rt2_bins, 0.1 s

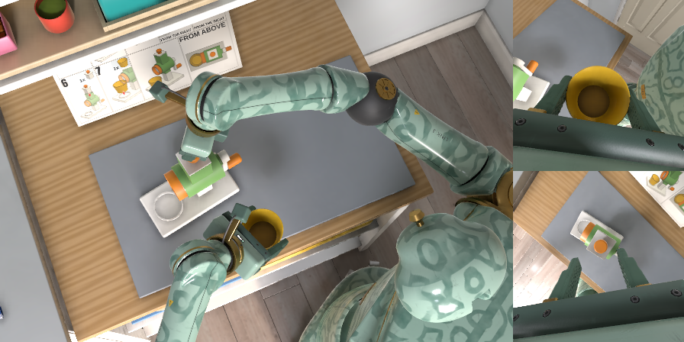R 586 26 1202, 23 12 -97, 42 -91 -1, 54. L 392 64 1131, -13 -68 -72, -99 16 4, 76. Base. Camera 259 266 2292, 18 -23 -96, -79 -61 0

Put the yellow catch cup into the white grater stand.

0 128 128 128 128 128 128 130 145 137 118 129 128 135 83 128 128 128
